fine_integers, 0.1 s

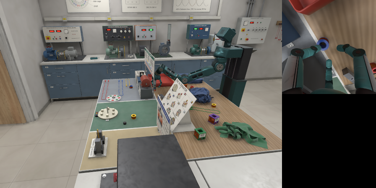R 648 -205 56, 1 0 -100, -57 82 0, 51, tips 0 -34 152, 29 17 153, -29 17 153. Base. Camera 1030 1432 752, -12 -90 -42, -99 13 -1
64792,-20456,5579,-9429,29882,32,5066,0,-3392,15246,2912,1681,15266,-2888,1667,15282,0,0,0

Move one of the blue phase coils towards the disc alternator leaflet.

66165,-21625,4935,-9406,29934,-91,5129,0,-3387,15249,2929,1691,15328,-2916,1684,15325,-4,-1,-2
